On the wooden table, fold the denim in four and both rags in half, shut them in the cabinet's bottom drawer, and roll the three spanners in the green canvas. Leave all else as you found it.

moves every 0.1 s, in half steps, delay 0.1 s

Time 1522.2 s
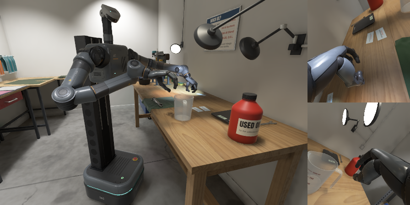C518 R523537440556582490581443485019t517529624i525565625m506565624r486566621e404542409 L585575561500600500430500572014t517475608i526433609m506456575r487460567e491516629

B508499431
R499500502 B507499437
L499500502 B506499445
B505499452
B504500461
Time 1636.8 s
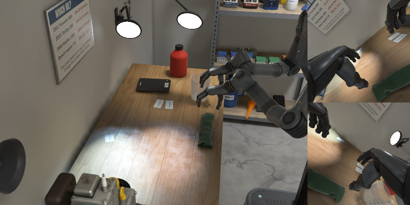C532 R578721647478598505405478520075t516501624i528593625m506593625r483593621e690705674 L570722605479598504595521479076t517500623i528407625m506407624r483407621e634685512

hold
hold
hold
hold
hold
L500500500
done
